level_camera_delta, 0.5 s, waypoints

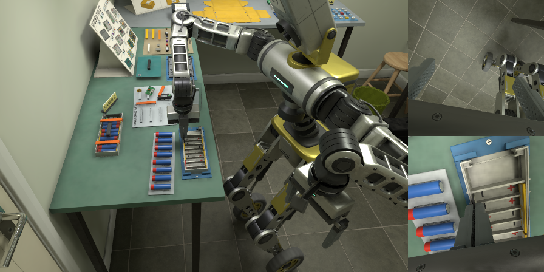R -57 757 821, 0 100 0, 99 0 11, 2. L 238 563 350, 0 100 0, -46 0 89, 110. Base. Camera 1623, 2 68 73, 100 -2 0

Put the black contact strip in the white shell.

R499506501500500500498 L500500500 B500500500
